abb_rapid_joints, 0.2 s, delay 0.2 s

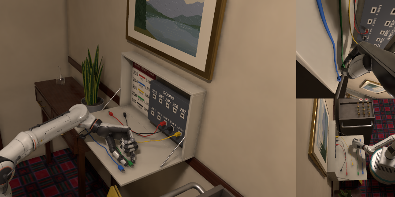R joints -45 -7 101 -91 88 -8, 541 139 16, 29 -80 -53, 94 33 1, 3, tips 21 48 177, 23 82 179, 9 62 105, -14 57 94, -30 56 85. Torso joints 189. Base. Camera 298 -845 821, 27 86 -44, 96 -26 7
MoveAbsJ [-45.3,-7.5,100.9,-91.0,88.0,-8.4], vmax, fine, tool0;
g_MoveTo 2.8;
Set_thumb [21.1,47.7,176.6];
Set_index [22.6,81.9,178.7];
Set_middle [8.8,61.8,105.4];
Set_ring [-13.8,57.2,93.6];
Set_little [-30.5,55.7,84.8];
Set_torso [188.5];
Set_base [0.0,0.0,0.0];

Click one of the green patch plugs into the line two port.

MoveAbsJ [-45.3,-7.2,96.9,-90.9,90.1,-12.6], vmax, fine, tool0;
g_MoveTo 0.0;
Set_thumb [24.1,75.5,166.9];
Set_index [27.5,54.0,166.9];
Set_middle [8.8,60.8,100.4];
Set_ring [-13.8,57.2,89.6];
Set_little [-29.5,55.7,80.8];
